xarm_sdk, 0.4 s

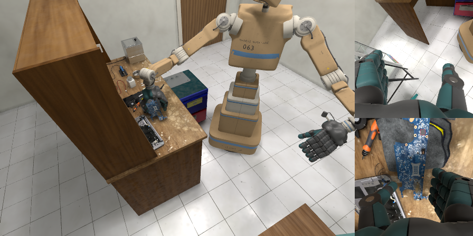R 558 -588 68, 0 0 -100, -63 78 0, 93, tips 0 -61 181, 43 58 184, 14 58 184, -14 58 184, -43 58 184. L 629 332 85, 25 -69 -68, -90 10 -43, 156, tips 0 97 180, 43 -93 183, 14 -93 183, -14 -93 183, -43 -93 183. Camera 1354 -90 953, -62 -26 -74, -32 95 -7
right.set_servo_cartesian([557.8, -588.4, 67.9, 179.8, 0.0, -141.0])
right.set_gripper_position(506)
right.move_thumb(0.0, -60.6, 180.7)
right.move_index(42.7, 58.3, 183.6)
right.move_middle(14.2, 58.3, 183.6)
right.move_ring(-14.2, 58.3, 183.6)
right.move_little(-42.7, 58.3, 183.6)
left.set_servo_cartesian([628.9, 331.7, 84.6, -147.5, -36.5, -116.9])
left.set_gripper_position(850)
left.move_thumb(0.0, 96.6, 180.2)
left.move_index(42.7, -93.4, 183.4)
left.move_middle(14.2, -93.4, 183.4)
left.move_ring(-14.2, -93.4, 183.4)
left.move_little(-42.7, -93.4, 183.4)

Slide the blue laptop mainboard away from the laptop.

right.set_servo_cartesian([567.6, -586.2, 44.1, 180.0, 0.4, -141.0])
right.set_gripper_position(511)
right.move_thumb(0.0, -61.2, 180.6)
right.move_index(42.7, 58.7, 183.6)
right.move_middle(14.2, 58.7, 183.6)
right.move_ring(-14.2, 58.7, 183.6)
right.move_little(-42.7, 58.7, 183.6)
left.set_servo_cartesian([629.0, 331.5, 84.5, -147.4, -36.5, -117.0])
